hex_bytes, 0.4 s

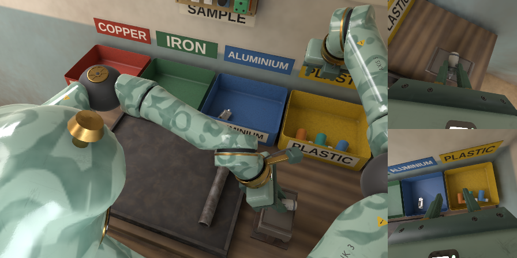R 317 456 568, 16 86 49, 95 -1 -31, 49. L 197 600 293, 57 82 -8, -15 1 -99, 21. Base. Camera 711, 0 76 65, 100 0 0

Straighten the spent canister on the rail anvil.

8008008008008008008D37AF82184D69581A9E6FF5800800800
